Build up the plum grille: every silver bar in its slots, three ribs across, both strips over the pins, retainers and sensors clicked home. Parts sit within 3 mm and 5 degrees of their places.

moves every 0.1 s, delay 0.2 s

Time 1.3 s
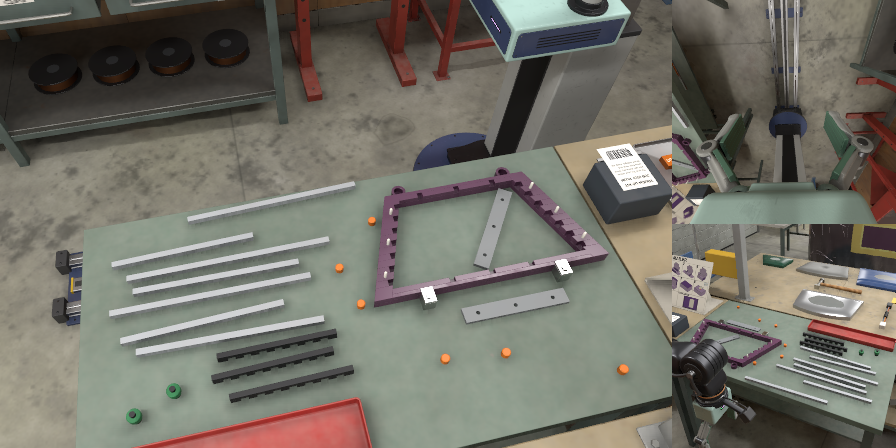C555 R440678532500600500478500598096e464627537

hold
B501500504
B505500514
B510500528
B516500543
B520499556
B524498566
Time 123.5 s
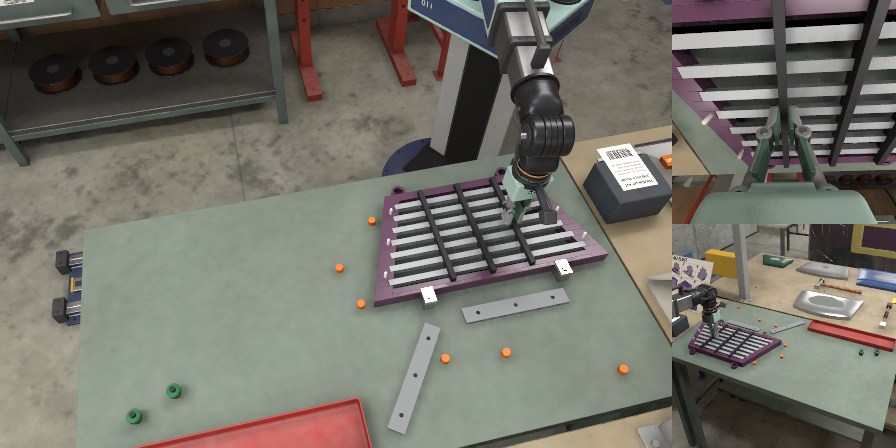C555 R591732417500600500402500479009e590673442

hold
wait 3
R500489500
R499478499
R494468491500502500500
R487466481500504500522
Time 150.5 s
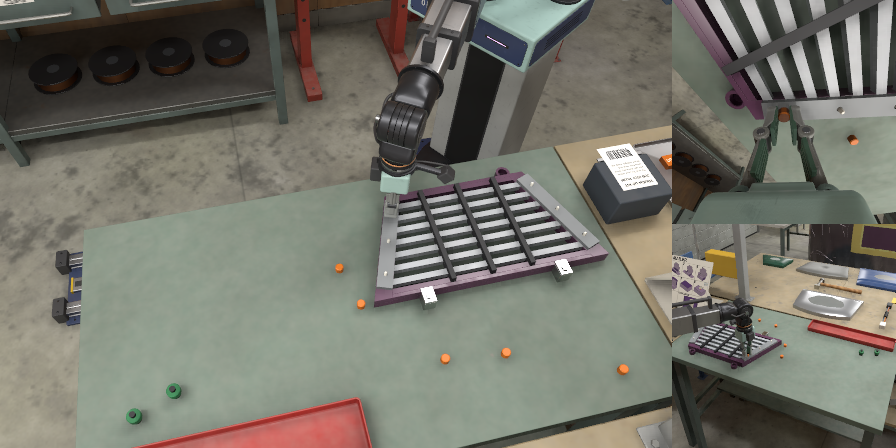C555 R530730421500600500486500401015e540671444

R500499500
hold
hold
hold
R501499500500500500515
R501499500500500500511
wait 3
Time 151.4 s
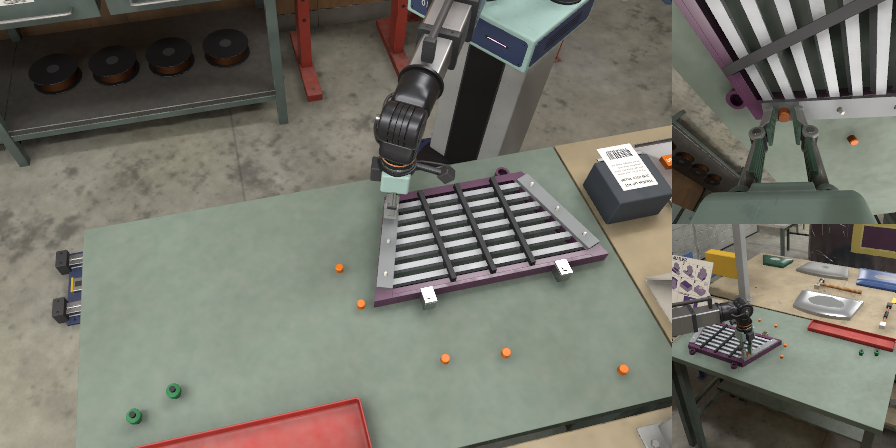C555 R530729421500600500486500401029e540671444

hold
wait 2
R499490500
R497481497
R488475488
R479475476500500500505
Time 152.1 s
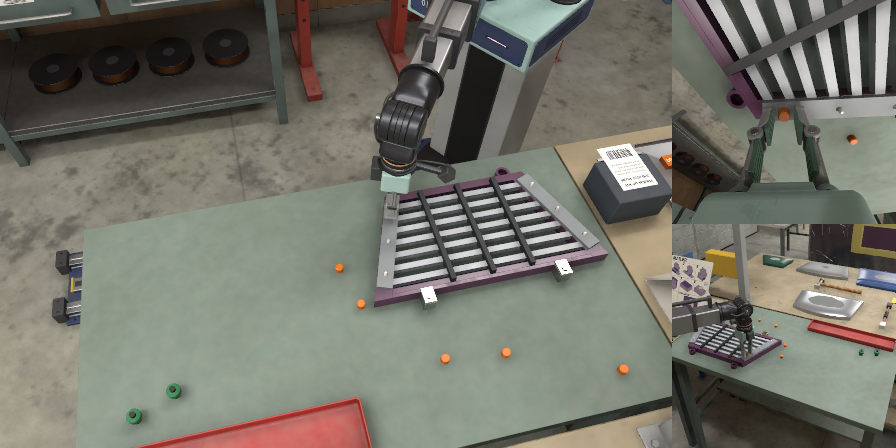C555 R530728421500600500486500401026e540671444

R468482464
R461489456
R457496452500500500497
R456501451
R458509453
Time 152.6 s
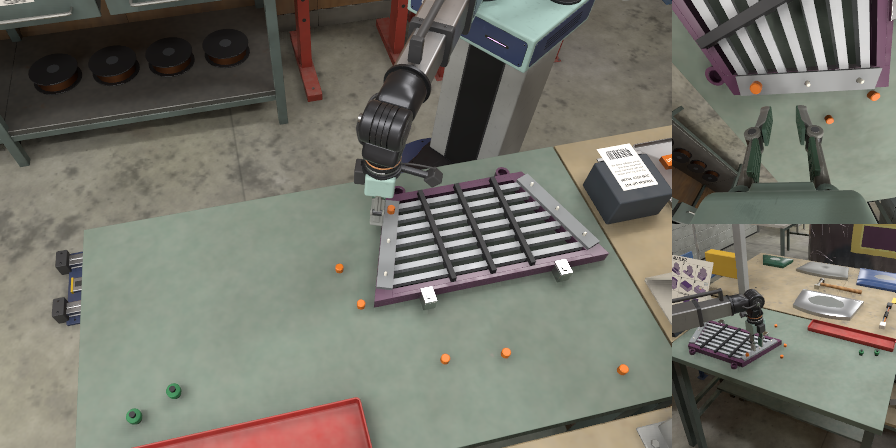C555 R521721410500600500486500401031e532664435

R462516457
R470521467
R479522476
R487516487
R494510493
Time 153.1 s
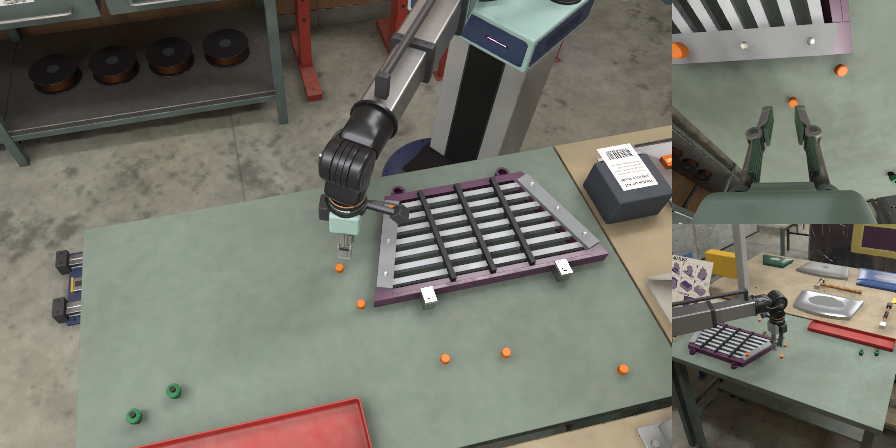C555 R506725394500600500486500401028e518667417

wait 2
R500500500
hold
R500501500
R500506500
R500513500
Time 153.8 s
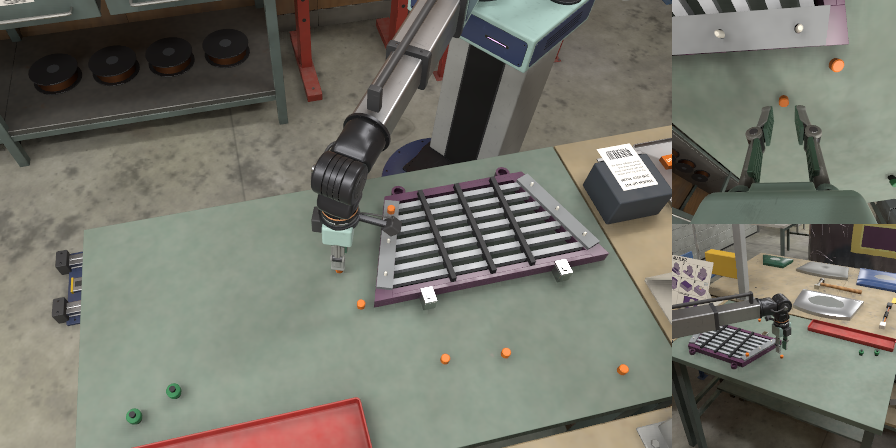C555 R504729391500600500486500401028e515670414

R500519500
R500522500
R500522500
R500519500
R500513500
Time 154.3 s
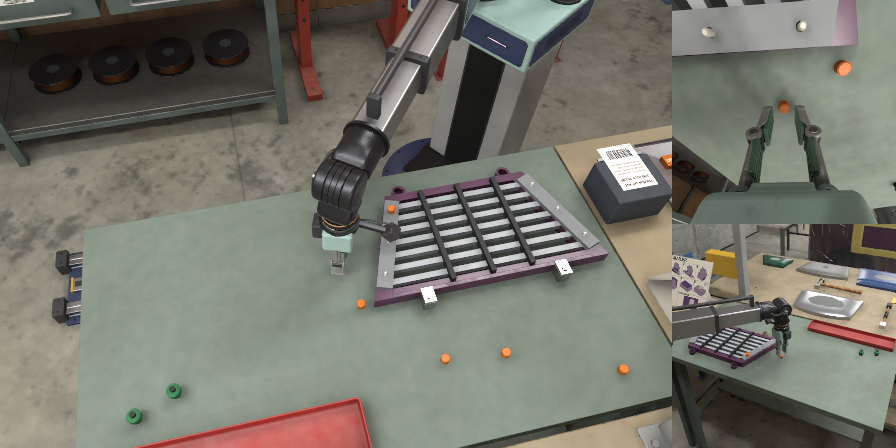C555 R504735391500600500486500401028e515676414

hold
hold
hold
R500501500500500500472
hold
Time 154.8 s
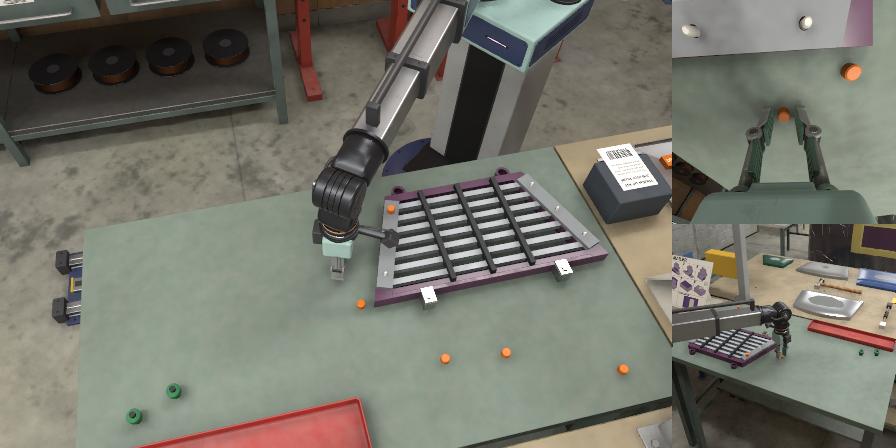C555 R504738391500600500486500401028e515679414

hold
hold
hold
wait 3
R500489500
R500477500
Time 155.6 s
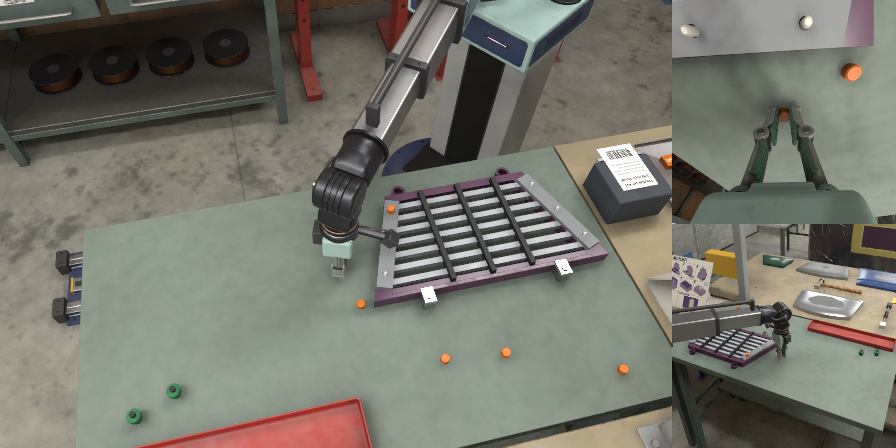C555 R504738391500600500486500401015e515679414

R501461500
R505452499
R517457495
R531470489
R546488484
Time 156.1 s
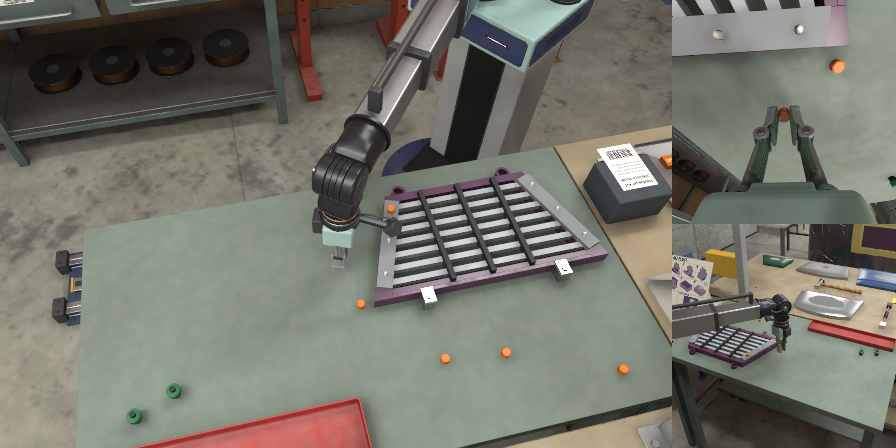C555 R505726391500600500486500401015e516668414

R553501481
R550509483
R540512487
R525509491
R513505496
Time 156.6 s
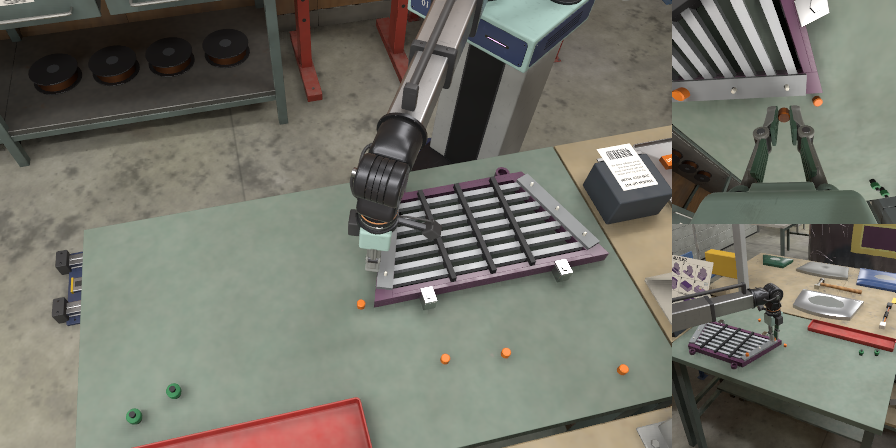C555 R521724385500600500486500401015e529666409

hold
hold
hold
hold
R500506500
R500510500
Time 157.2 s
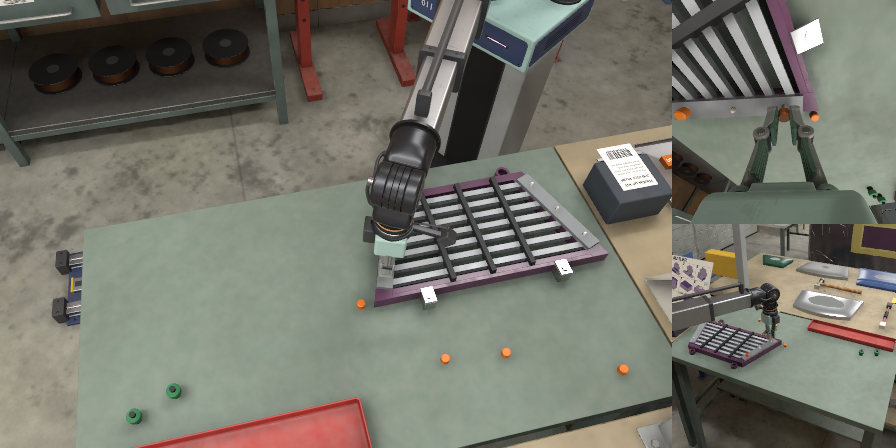C555 R526726384500600500486500401015e534668408

R500515500
R500515500
R500511500
hold
hold
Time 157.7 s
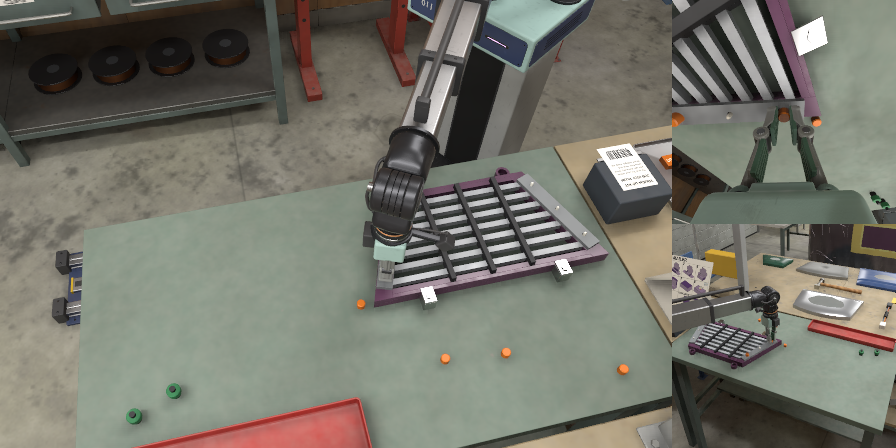C555 R526730384500600500486500401015e534671407

hold
R501501500
R501499500
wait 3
R500499500500500500514
R500499500500500500511
hold
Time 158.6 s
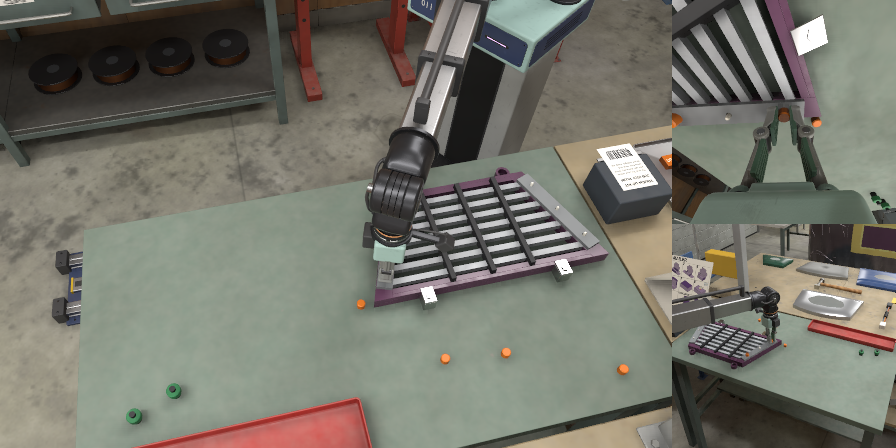C555 R526730384500600500486500401015e534671408

hold
hold
R500500500
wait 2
R500491500
R498483499
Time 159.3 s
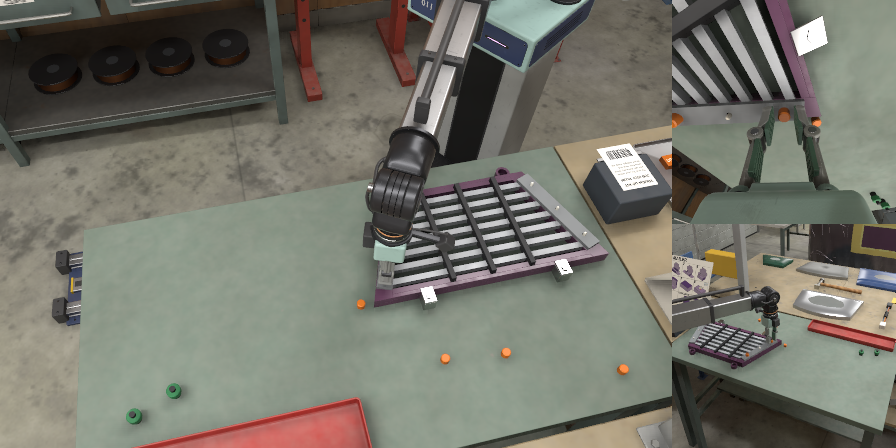C555 R526729384500600500486500401026e534671408

R493477493
R486479486500500500505
R477490475
R470501469
R471509470
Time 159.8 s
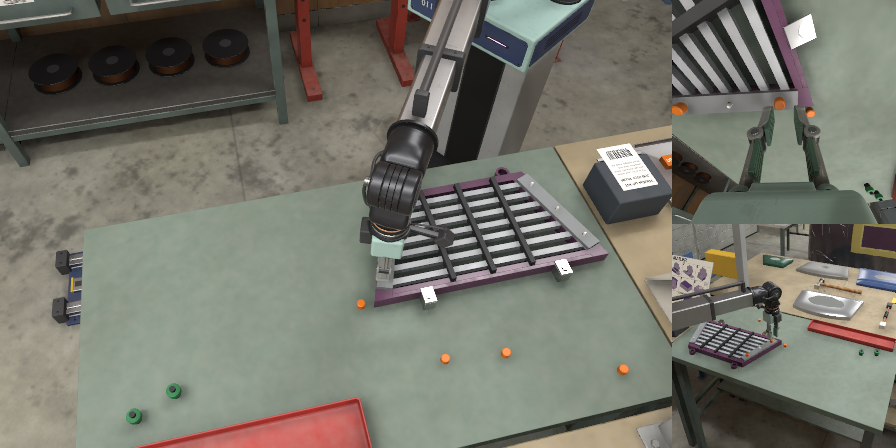C555 R523723382500600500486500401027e533667406

R476513476
R485510485
R493506492500500500500
R497503497500500500503
R500501499500500500503
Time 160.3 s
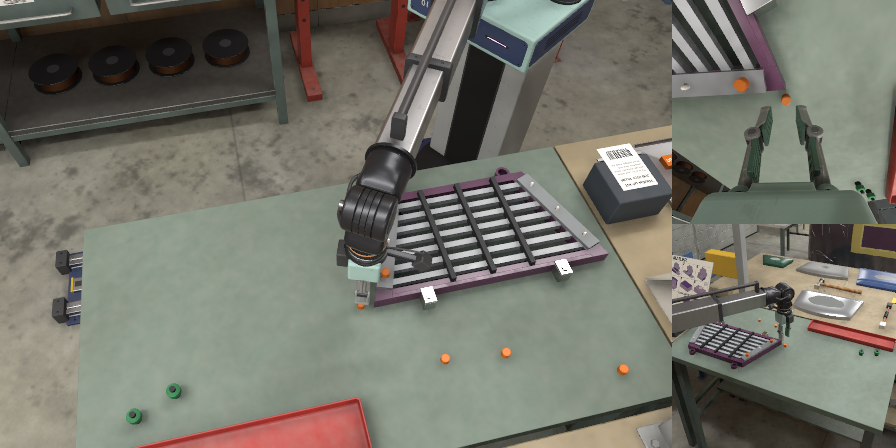C555 R514726372500600500486500401031e523669395

R500500500500500500503
R500500500500500500496
hold
hold
R500508500
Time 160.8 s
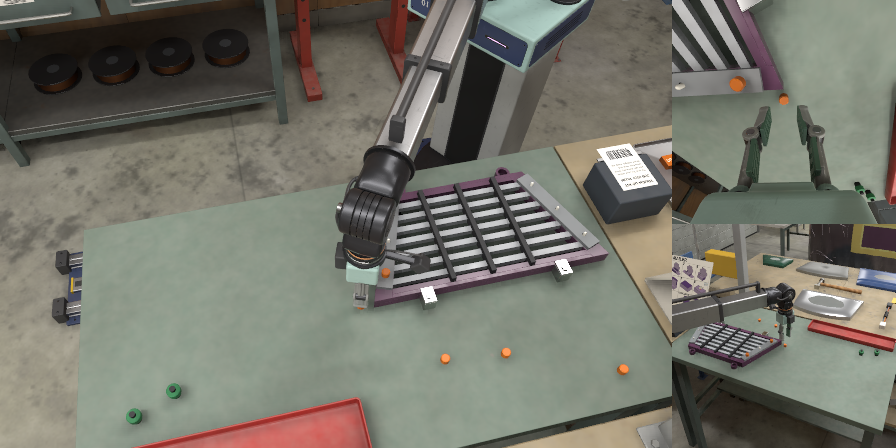C555 R514726372500600500486500401032e523669395

R500515500
R500523500
R500526500
R500525500
R500523500
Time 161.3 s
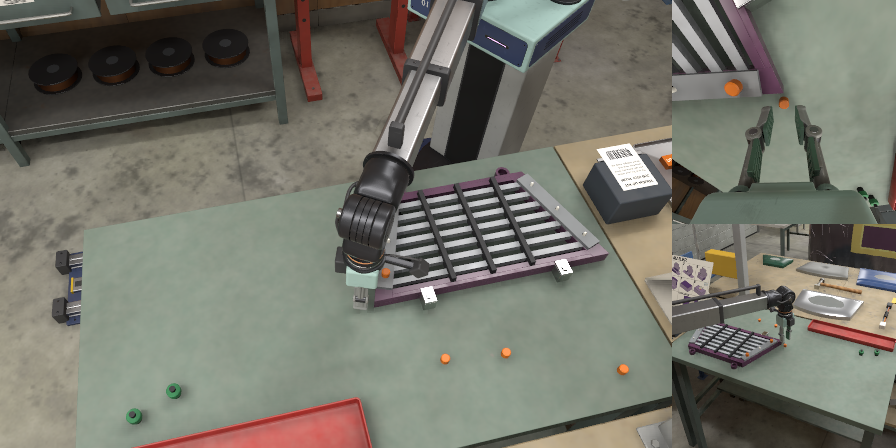C555 R514731372500600500486500401028e523672395

R500517500
hold
hold
hold
R500500500500500500472
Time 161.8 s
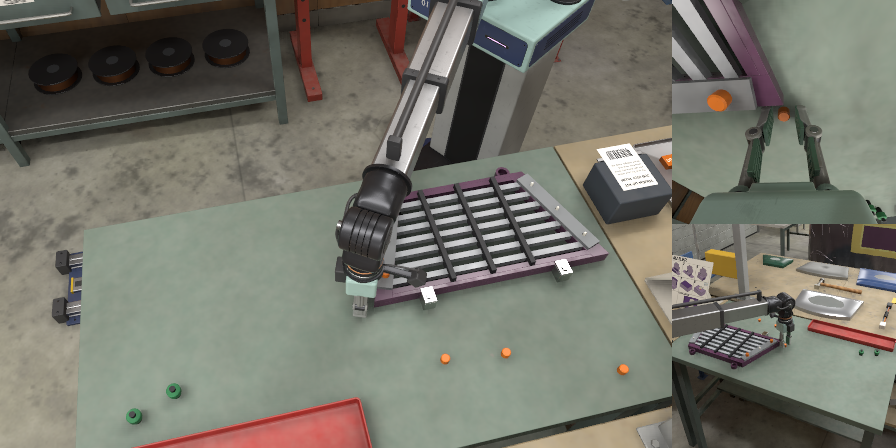C555 R514738372500600500486500401029e523679395

hold
hold
hold
hold
hold
hold
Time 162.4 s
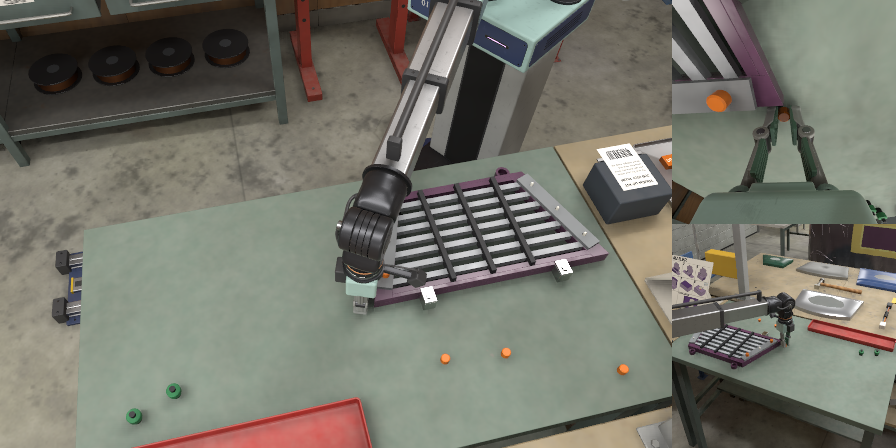C555 R514738372500600500486500401015e523679395

hold
R500489500
R500477501
R501461501
R502452505
R508455517
R515464532
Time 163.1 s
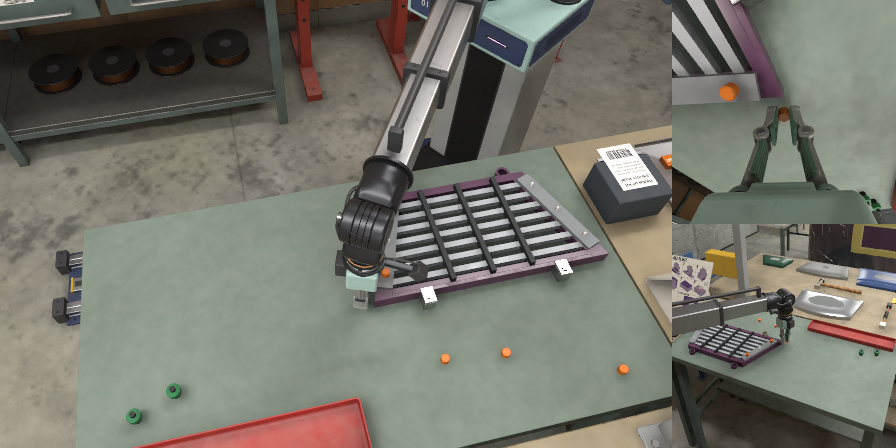C555 R514729372500600500486500401015e523671395

R522478548
R526490557
R527501560
R526509558
R522515548
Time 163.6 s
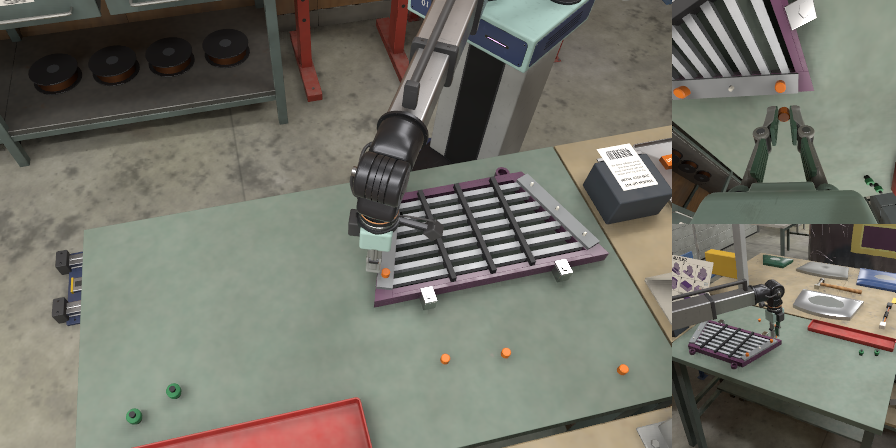C555 R520720386500600500486500401015e528663407

R516517536
R510514522
hold
hold
hold
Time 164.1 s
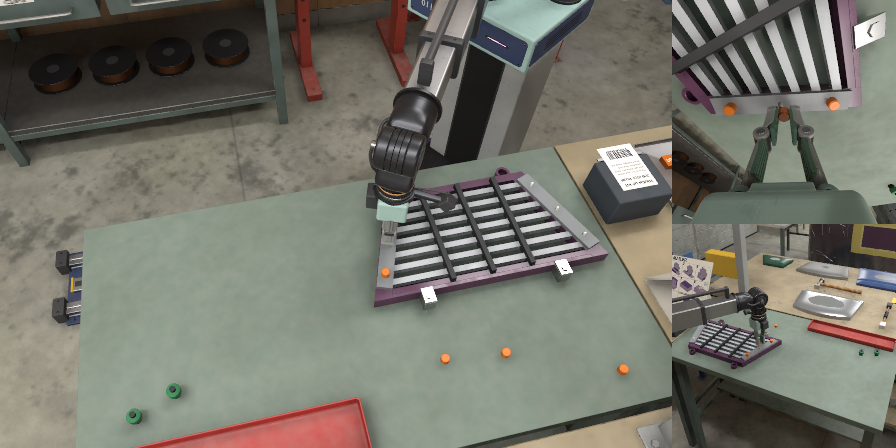C555 R528725402500600500486500401015e537667425

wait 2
R500505500
R500510501
R500514501
R500515501
hold
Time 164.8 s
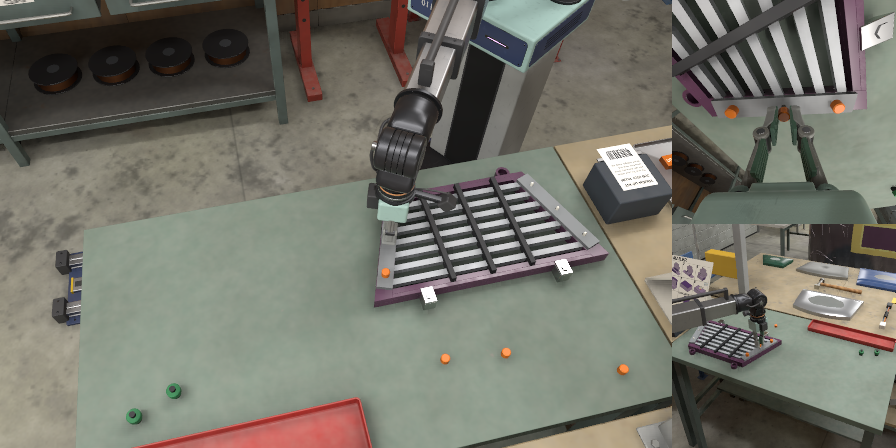C555 R528727402500600500486500401015e537670426

R500506500
hold
hold
R500501500
R500499500
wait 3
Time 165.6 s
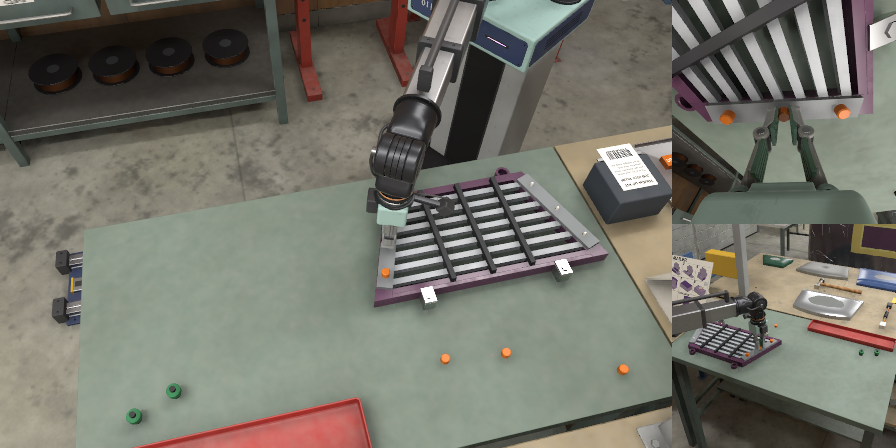C555 R528729402500600500486500401015e537671426

hold
R500499500500500500515
R500499500500500500511
hold
hold
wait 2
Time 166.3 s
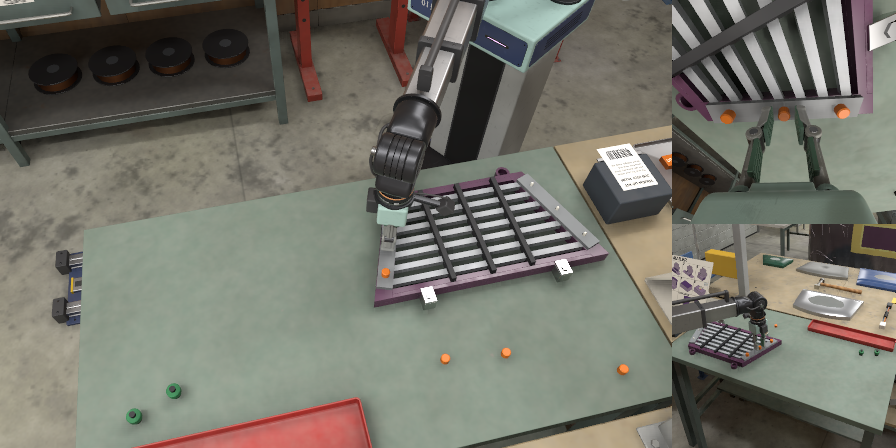C555 R528729402500600500486500401026e537671426

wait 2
R501490499
R503481497
R513475486
R524476475500500500505
R535483462
R543490454
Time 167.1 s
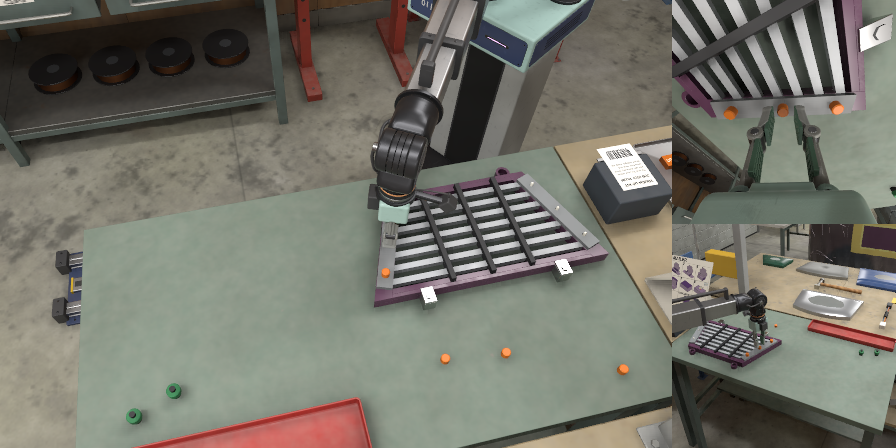C555 R529725401500600500486500401026e537667425

R546495450500500500497
R548498449
R548499448
R548500449
R548500448
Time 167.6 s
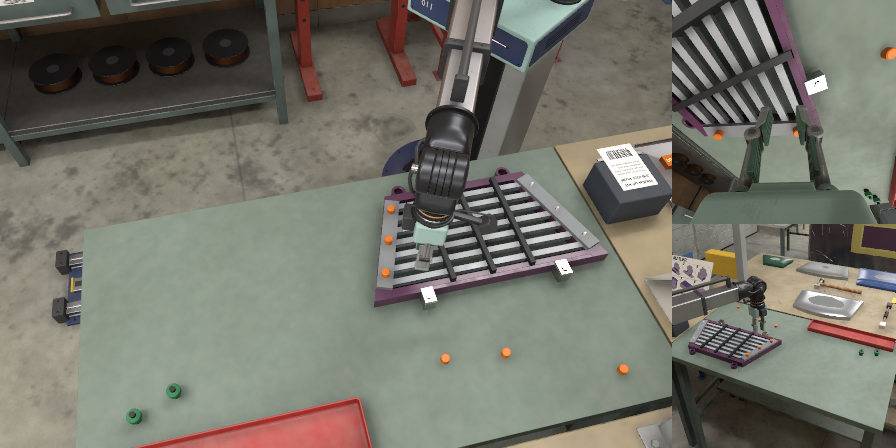C555 R544721385500600500486500401030e550664409

R548501448
R548501448
R547504449
R544509452
R541515456
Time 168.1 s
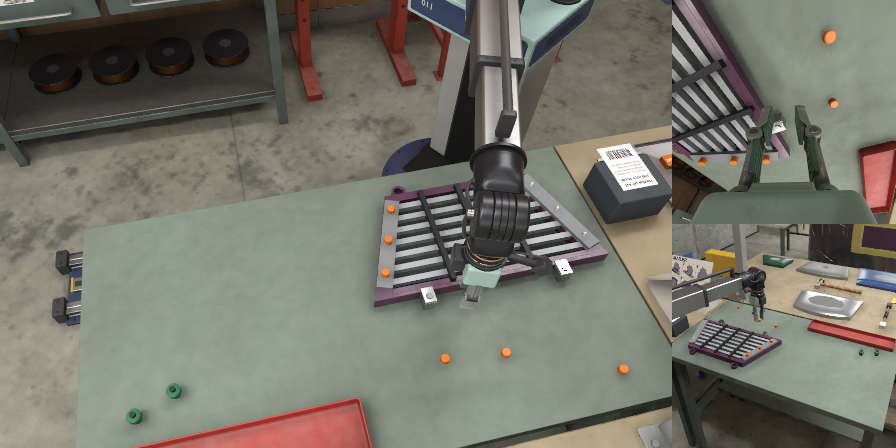C555 R562721365500600500486500401028e565664390

R532520465
R523522475
R514517486
hold
hold
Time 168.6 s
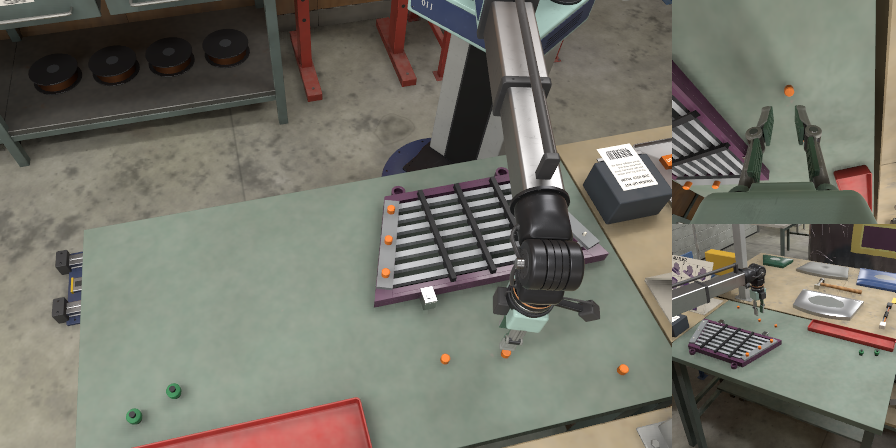C555 R577727349500600500486500401028e579670373

hold
hold
R500506500
R500513500
R500519500
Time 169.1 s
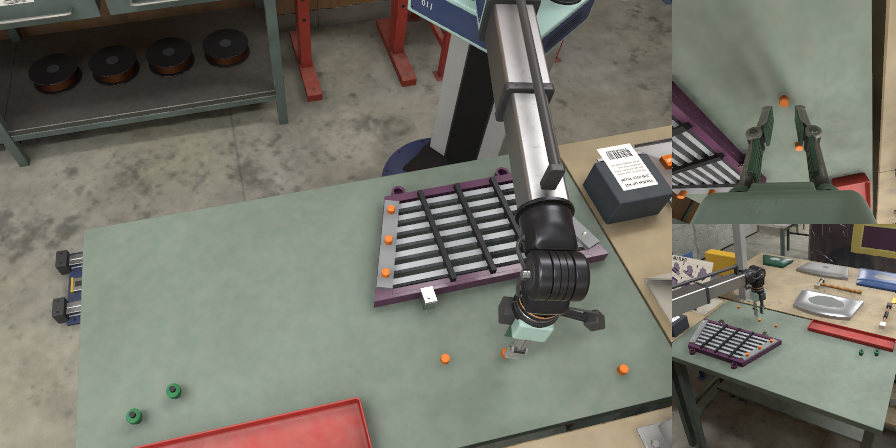C555 R578729348500600500486500401028e579671373

R500522500
R500522500
R499520500
R499514500
hold
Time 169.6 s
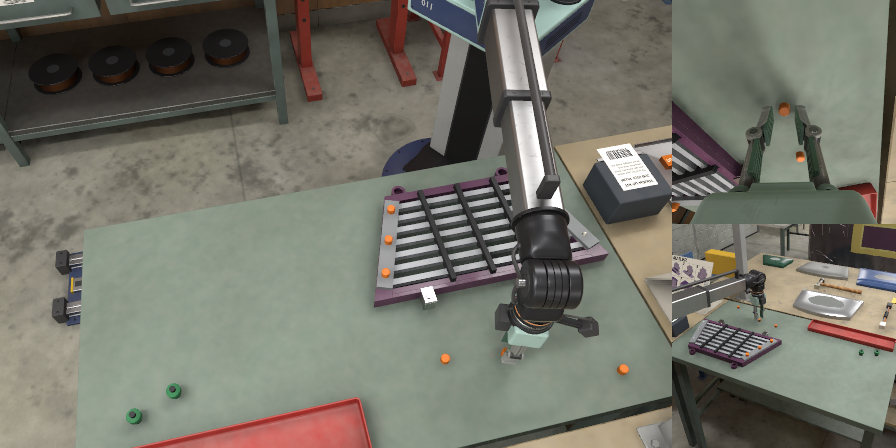C555 R578736348500600500486500401028e579676373

R500503500
hold
R500501500500500500472
R500500500
hold
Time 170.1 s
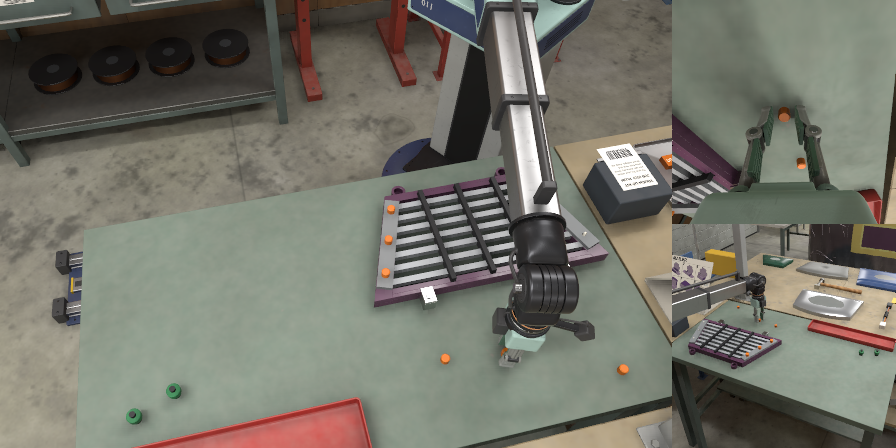C555 R578738348500600500486500401028e579679373

hold
hold
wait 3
R500487500
R500475500
R500464500
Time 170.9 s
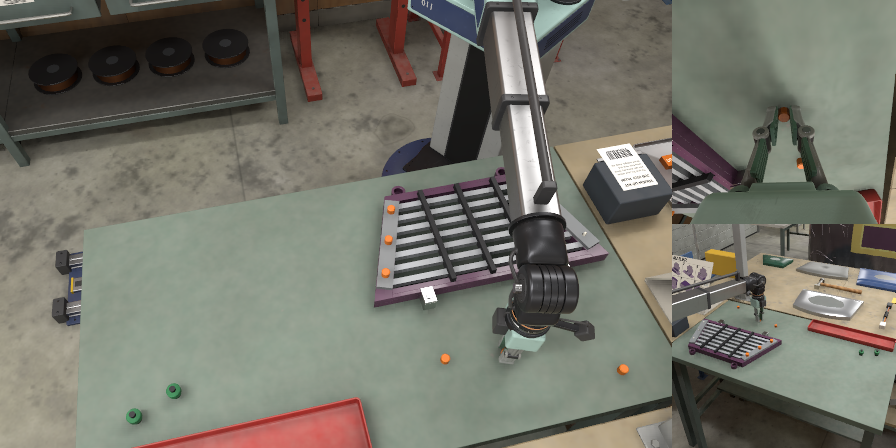C555 R578738348500600500486500401015e579679373

R500463500
R500473500
R500484500
hold
hold
